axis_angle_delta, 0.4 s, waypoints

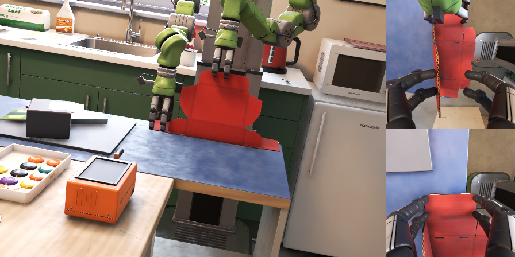R 453 -176 16, 0 0 -100, -100 -1 0, 84, tips 18 -50 147, 18 51 146, -18 53 147, -18 -53 147. L 418 -12 181, 13 0 -99, -99 -1 -13, 47, tips 18 31 130, 18 -32 130, -18 -32 131, -18 32 130. Base. Camera 1889 55 452, -95 -8 -29, -13 98 14

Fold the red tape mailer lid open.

right position: -0.1 0.0 -0.2; rotation: -0.05 0.76 -0.65 0.4; gripper: 7.0; thumb: 0.0 1.3 -0.1; index: 0.0 -2.3 -0.1; middle: 0.0 -2.3 -0.1; ring: 0.0 2.6 -0.1
left position: -8.3 -0.1 -5.4; rotation: 0.71 -0.70 -0.06 0.7; gripper: 4.6; index: 0.0 0.1 0.0; middle: 0.0 0.0 0.0; ring: 0.0 0.0 0.1
base: 0.0 0.0 0.0
